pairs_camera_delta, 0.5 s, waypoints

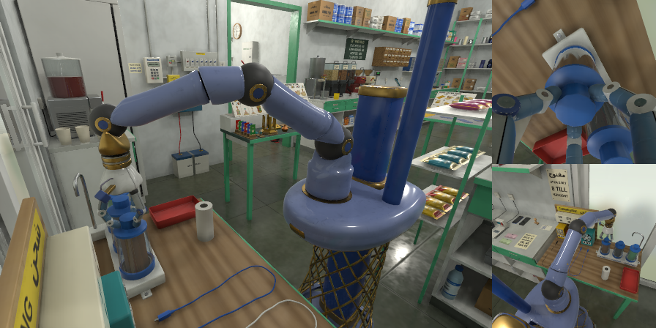R -297 141 627, 0 93 37, -89 -17 42, 36, tips 0 -24 146, 23 13 146, -23 14 146. Base. Camera 559, 1 -93 -37

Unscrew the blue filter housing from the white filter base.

position x=-1 y=-2 z=+1 rotation rx=+0.3 ry=-57.1 rz=-23.0 grip=-15 thumb thumb_x=+0 thumb_y=+32 thumb_z=-19 index index_x=-38 index_y=-23 index_z=-29 middle middle_x=+41 middle_y=-20 middle_z=-30 | base forward=+0 left=+0 turn_left=+0.0
